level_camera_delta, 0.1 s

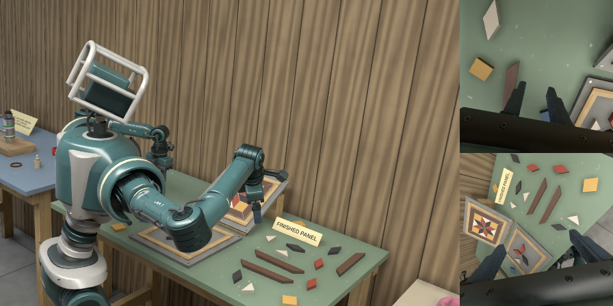R 122 632 1434, 16 85 51, 14 49 -86, 110. L -223 826 1995, 0 100 0, 78 0 -63, 36. Base. Camera 923, 2 32 95, 100 -8 0

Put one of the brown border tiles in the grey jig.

R513512497503509507500 L500500500 B500500500
